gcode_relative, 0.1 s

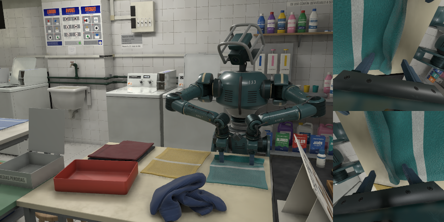R 387 -57 855, -34 0 -94, 94 0 -34, 75. L 383 85 856, -34 0 -94, -94 -2 34, 76. Base. Camera 1801 116 1397, -93 -31 -22, -31 95 -2

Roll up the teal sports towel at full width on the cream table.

T1 G91 G1 X-1.3 Y0.5 Z-2.0 A0.3 B-2.8 C0.0 S74.8
T2 G91 G1 X-0.6 Y-0.1 Z-2.5 A0.0 B-3.0 C0.0 S75.5
